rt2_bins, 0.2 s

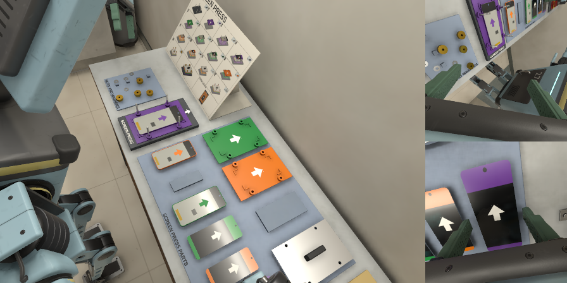R 380 -583 880, 0 0 -100, -13 -99 0, 84. L 485 263 1069, -30 -69 -66, -50 -48 72, 110. Base. Camera 219 -501 1631, 39 39 -83, 81 -58 10

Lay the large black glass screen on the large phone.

0 128 128 120 128 128 128 61 128 128 128 128 128 128 0 128 128 128
